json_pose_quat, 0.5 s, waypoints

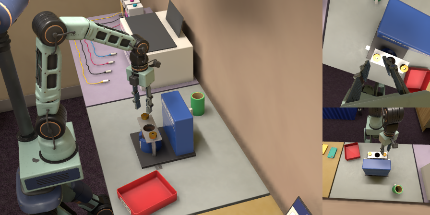R 390 90 177, -1 0 -100, 61 -79 0, 47. Base. Camera 110 -1371 1279, 19 78 -60, 96 -27 -5
{"arm": {"position": [0.390, 0.090, 0.177], "rotation": [0.000, -0.947, -0.321, 0.003], "gripper": 0.047}, "base": [0.000, 0.000, 0.000]}

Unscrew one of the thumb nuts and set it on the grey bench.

{"arm": {"position": [0.394, 0.089, 0.164], "rotation": [-0.002, -0.973, -0.230, 0.000]}}
